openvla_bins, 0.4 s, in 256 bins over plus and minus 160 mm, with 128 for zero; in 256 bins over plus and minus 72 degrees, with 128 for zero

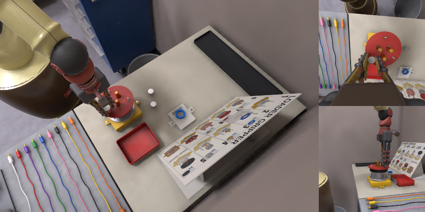R -187 4 699, 6 42 91, 74 -63 24, 22. Base. Camera 784, -5 -41 -91

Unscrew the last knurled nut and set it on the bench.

131 115 106 128 128 128 0 128 128 128
